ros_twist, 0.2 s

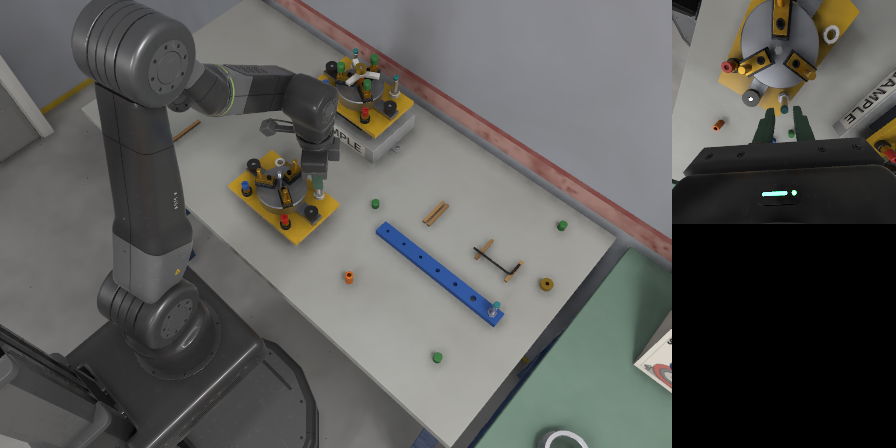R 466 20 121, 1 0 -100, 76 65 0, 26. Base. Camera 34 -464 1068, 35 35 -87, 69 -72 -1

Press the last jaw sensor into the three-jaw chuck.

twist: {linear: {x: 0.018, y: -0.161, z: 0.051}, angular: {x: 0.01, y: 0.01, z: -0.50}}
gripper: {position: 0.026}
cmd_vel: {linear: {x: 0.000, y: 0.000}, angular: {z: 0.00}}
